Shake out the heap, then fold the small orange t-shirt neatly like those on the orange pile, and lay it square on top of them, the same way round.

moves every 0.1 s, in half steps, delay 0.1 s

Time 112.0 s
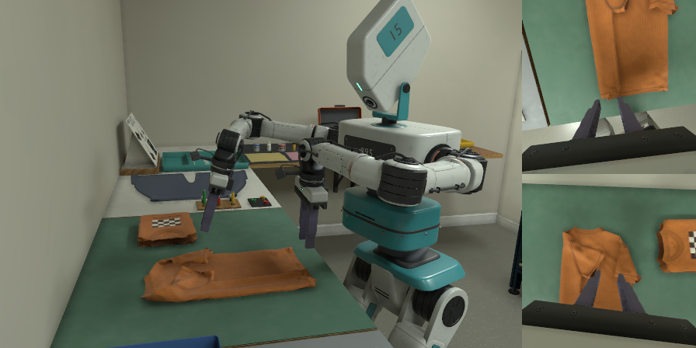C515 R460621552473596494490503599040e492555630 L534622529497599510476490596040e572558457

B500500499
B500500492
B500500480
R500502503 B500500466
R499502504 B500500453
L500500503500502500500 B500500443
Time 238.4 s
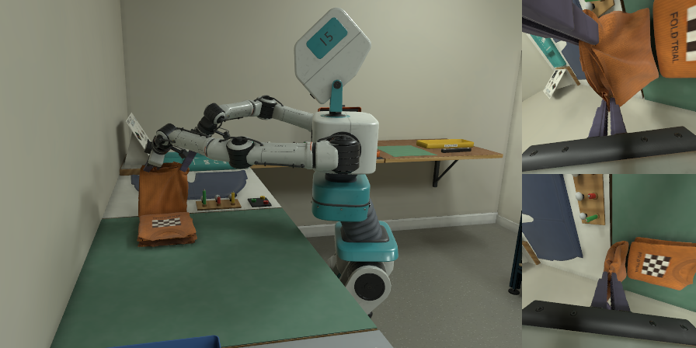C515 R426603660450583525505531405008e505547703 L390603661453561564493570429007e487569580

hold
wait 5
R501498496 L500498493498500499500
R501500491498500499500 L502496487498498499500
R505500486498498496500 L504494478497496498500
R506500482498496496500e499500494 L504496471e494490464
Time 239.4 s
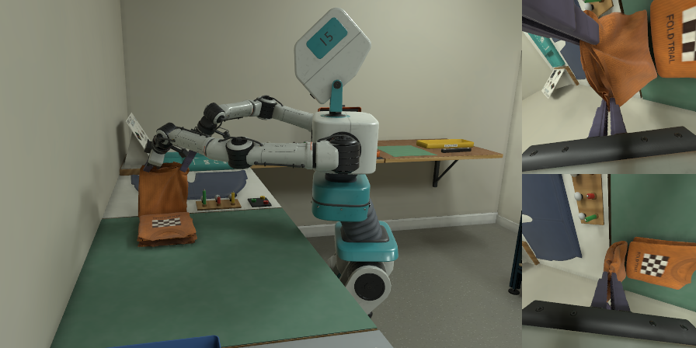C515 R426603659451584524505530405008e505547703 L391602658453562563494569428007e486569578

R506500482500494497500e499498494 L505492469497498498500e495488462
R506500482498494496500 L505492466498496496500
R505500479498496496500 L506496468498496496500
R504502478497498498500 L506498468496498495500
R505502476497496498500 L505498469496498495500
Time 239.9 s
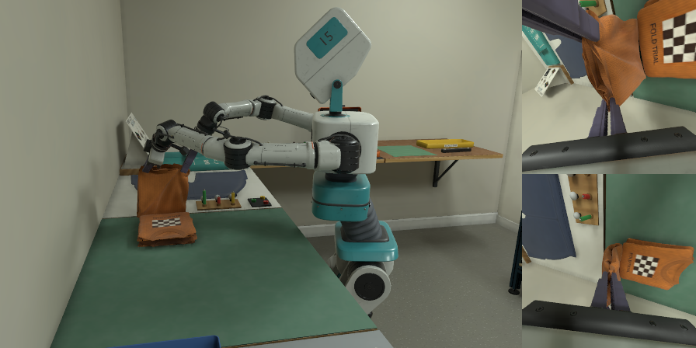C515 R427603653453586520511528405008e504547700 L392601649453565560499567426007e485567567

R506502478498496496500 L507500470498498496500
R505504476498498496500 L508500469498498496500
R505504476498498496500 L506502468498498496500
R505504476 L505502469498500496500
R505504476498498499500 L507504470
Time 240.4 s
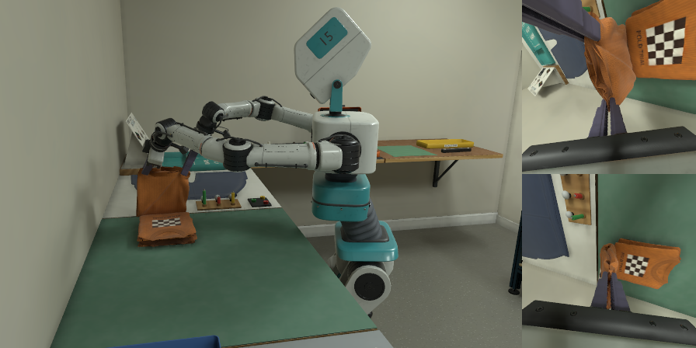C515 R429604647455588517514526404008e503547697 L394601641455569557504565424007e485567560

R505504476498498496500 L508504469501500496500
R506506475498498496500 L506506468
R506508475500498497500 L505506469500500497500
R505506476500498497500 L507506470500500497500
R504504481 L506504478
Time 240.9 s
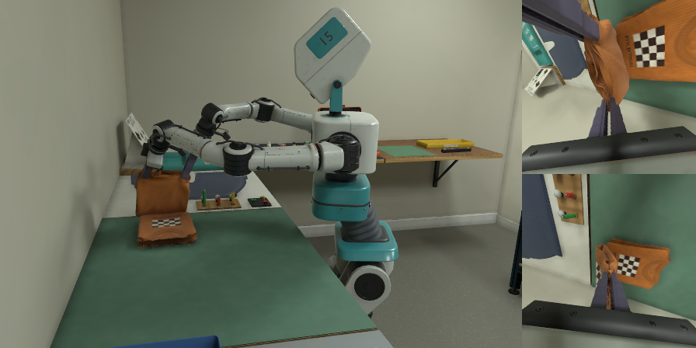C515 R430606640458589515517524404008e502548692 L396602632457570557506565424007e486568552

R502502487 L503504482501500498500
hold
R501500498498500499500
L500500500
R500500500500500500500
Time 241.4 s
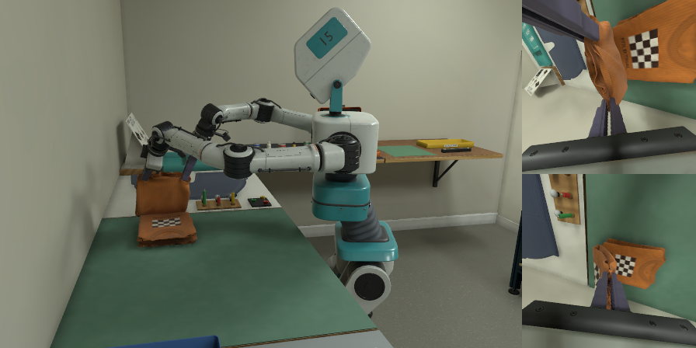C515 R431606637459590514517523404008e502549689 L396603629458570557506566425007e486569549

R500500500
hold
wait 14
R502502494 L502504494
R505504486500500497500 L505510486498500499500
R509506477 L507514480500502497500e502498484
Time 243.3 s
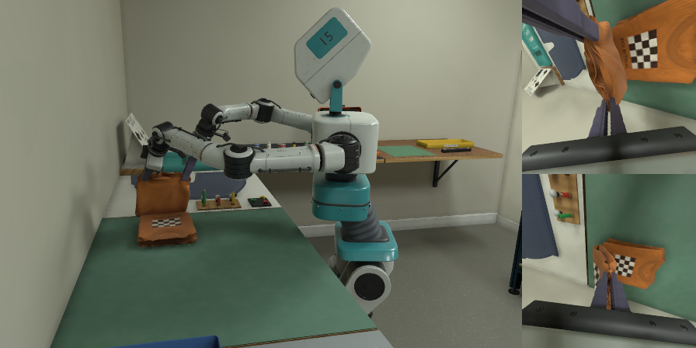C515 R431606637459590514518523404008e502549689 L397604628458570557506565425007e486569548

R510508473500502497500 L509518477500502497500e504500478
R511510471500502497500 L510518473498502496500e505506479
R510510470500502497500 L510520473
R508514471498500496500 L509520474500502497500
R509520474498500496500 L509522474499502494500
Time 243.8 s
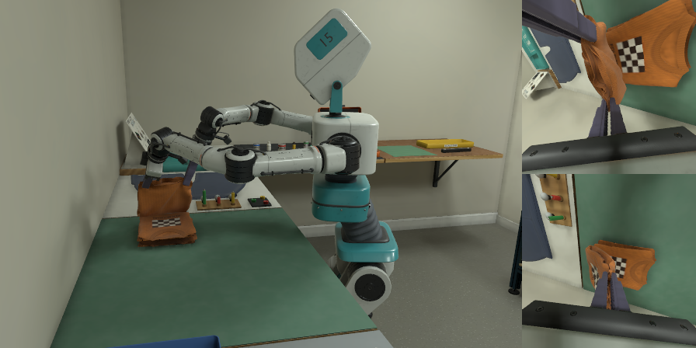C515 R434609629462591515517523404008e501550682 L399609621461572557507564424007e488571542

R506522475 L507522473499502494500
R507522473498500499500 L506522475498502496500
R506522475 L506524475500500497500
R505524479497498498500 L506524478500500497500
R504526481498498496500 L505526479500500497500
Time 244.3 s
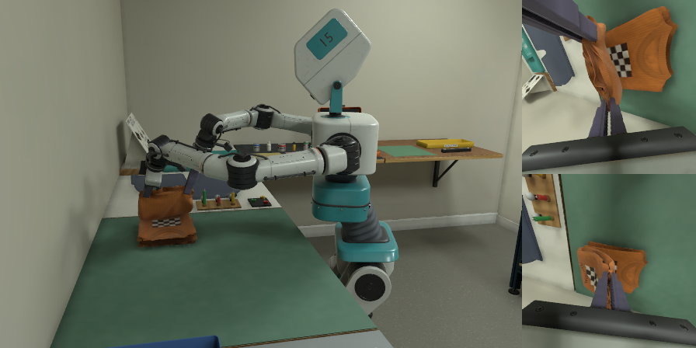C515 R435615622464592513518521404008e501554676 L401615614464574557509564423007e489574538

R503526482500498497500 L502526480500498497500
R503522485498498499500 L502522484
R503514490 L503514490
R501506496 L502508494
hold
